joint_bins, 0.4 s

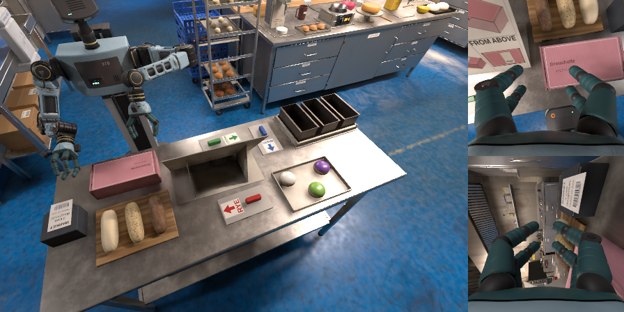R joints 21 24 -27 115 -15 -54 -138, 631 -178 161, 98 -1 -17, -17 0 -98, 19, tips 19 -18 131, 19 18 131, -19 18 131, -19 -18 131. L joints 108 46 -95 106 -101 73 -37, 567 143 210, 54 -10 -84, -17 -99 0, 67, tips 18 42 131, 19 -42 131, -19 -42 131, -19 43 131. Torso joints 692. Base. Camera 1293 251 863, -58 24 -78, 36 93 2

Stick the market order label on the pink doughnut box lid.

117 138 134 109 127 160 138 48 128 127 128 128 129 128 128 129 128 128 127 128 128 128 128 128 128 128 128 96 128 117 128 128 138 128 128 138 128 128 119 128 128 128 128 128
